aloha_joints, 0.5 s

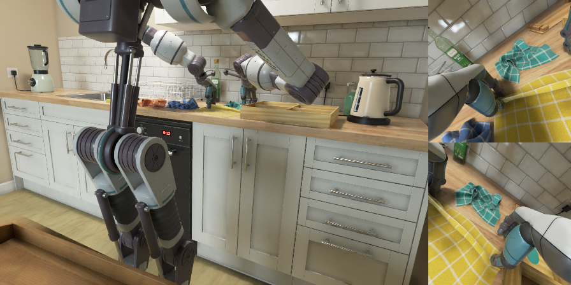R joints 59 31 -58 100 25 -80 55, 740 -72 938, 1 -1 -100, 100 -1 1, 59, tips 21 19 153, 30 98 155, 6 99 154. L joints 104 39 -122 97 44 -48 85, 762 168 931, 1 1 -100, -100 0 -1, 0, tips 22 -48 152, 32 -66 154, 6 -63 153. Torso joints 552. Base. Camera -654 -606 1128, 86 45 -25, 47 -88 3
[1.819, 0.685, -2.128, 1.699, 0.775, -0.838, 1.478, 0.00, 0.022, -0.048, 0.152, 0.032, -0.066, 0.154, 0.006, -0.063, 0.153, 1.024, 0.541, -1.019, 1.737, 0.431, -1.388, 0.966, 0.50, 0.021, 0.019, 0.153, 0.030, 0.098, 0.155, 0.006, 0.099, 0.154, 0.552, 0.000, 0.000, 0.000]

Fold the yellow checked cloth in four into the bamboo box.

[1.818, 0.683, -2.129, 1.697, 0.776, -0.837, 1.476, 0.00, 0.024, -0.073, 0.142, 0.029, -0.048, 0.146, 0.007, -0.058, 0.150, 1.018, 0.551, -1.023, 1.768, 0.428, -1.403, 0.981, 0.50, 0.021, 0.018, 0.153, 0.030, 0.098, 0.155, 0.006, 0.098, 0.154, 0.552, 0.000, 0.000, 0.000]
